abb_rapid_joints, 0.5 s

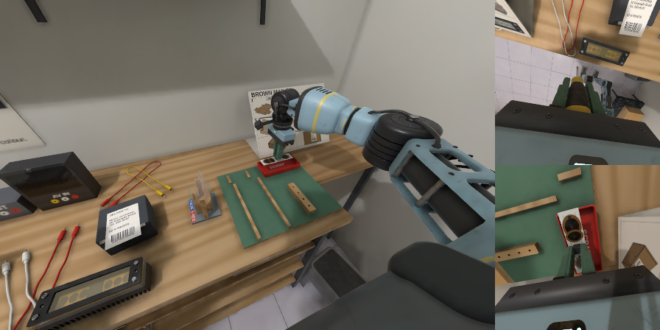R joints 119 35 -93 56 -87 90 -70, 650 -335 89, -1 1 -100, 100 1 -1, 13. L joints 140 71 -80 125 116 -110 -116, 352 322 261, 0 -1 -100, 6 -100 1, 29. Torso joints 407. Base. Head -21 39. Camera 193 -31 473, 72 -28 -63, -36 -93 0
T_ROB_R: MoveAbsJ [118.6,34.9,-92.6,55.5,-87.1,89.7,-70.2], vmax, fine, tool0;
T_ROB_R: g_MoveTo 12.7;
T_ROB_L: MoveAbsJ [139.8,70.6,-79.9,125.3,116.4,-110.3,-116.3], vmax, fine, tool0;
T_ROB_L: g_MoveTo 28.8;
Set_torso [406.8];
Set_base [0.0,0.0,0.0];
Set_head [-21.1,39.2];

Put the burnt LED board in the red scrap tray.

T_ROB_R: MoveAbsJ [118.1,34.9,-92.6,54.2,-87.2,89.3,-71.5], vmax, fine, tool0;
T_ROB_R: g_MoveTo 0.0;
T_ROB_L: g_MoveTo 0.0;
Set_base [0.0,0.1,0.0];
